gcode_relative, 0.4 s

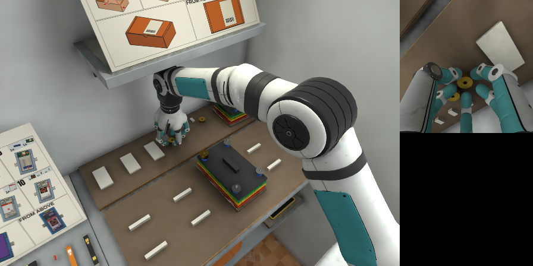R 721 39 40, 12 1 -99, 99 -9 12, 33, tips 0 -25 146, 23 -7 147, 14 20 147, -14 19 147, -23 -7 147. Base. Camera 186 309 648, 57 -42 -70, -60 -80 -1

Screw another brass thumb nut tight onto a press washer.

G91 G1 X-0.3 Y-0.4 Z-8.0 A-0.7 B5.8 C-0.5 S21.7
M100 (thumb) 0.0 4.0 0.0
M100 (index) -4.9 1.9 0.0
M100 (middle) -3.0 -5.1 0.0
M100 (ring) 4.2 -5.6 0.2
M100 (little) 4.3 0.8 0.0
